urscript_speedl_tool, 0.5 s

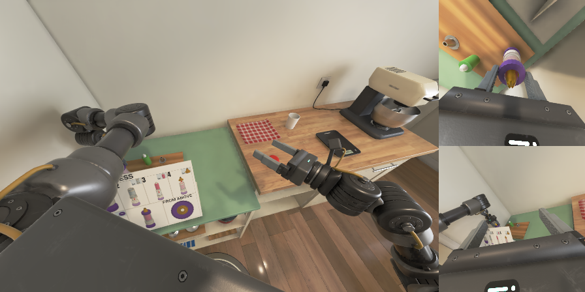R 144 327 288, -71 7 70, 68 33 66, 110. L -508 613 418, 0 100 0, -72 0 -69, 55. Camera 1615, 0 74 67, 100 0 0

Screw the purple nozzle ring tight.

speedl(in_tool([0.000, 0.000, 0.000, 0.00, 0.00, 0.00]), a=5) # right
rq_move(0) # right
speedl(in_tool([-0.002, 0.002, -0.010, 0.00, -0.02, 0.75]), a=5) # left
rq_move(150) # left
